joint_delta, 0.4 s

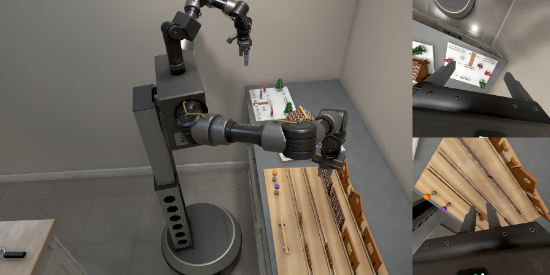R joints 106 41 -120 90 -71 12 -91, 560 -372 207, 0 0 -100, 75 -67 0, 24. L joints -31 130 24 114 -63 25 139, 441 453 334, 0 0 -100, 0 100 0, 110. Torso joints 907. Base. Camera 45 -1098 1189, 6 74 -67, 98 -16 -10

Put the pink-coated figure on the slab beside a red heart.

R500497501498499501501500 L502498499501499499499500 B500500489
